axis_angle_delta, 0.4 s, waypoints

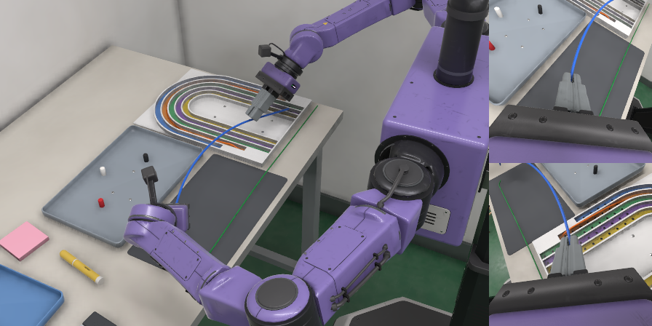R 499 -106 876, 36 71 -61, 89 -46 -1, 3. L 512 253 876, 29 -73 -62, -92 -39 2, 3. Base. Camera -55 991 1816, 35 -66 -67, -90 -44 -4

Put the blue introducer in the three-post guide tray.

right position: 9.1 5.3 -0.1; rotation: -0.16 0.13 -0.98 27.4; gripper: 0.3
left position: 9.1 2.6 -0.2; rotation: 0.17 0.07 0.98 28.5; gripper: 0.3
base: 0.0 0.0 0.0
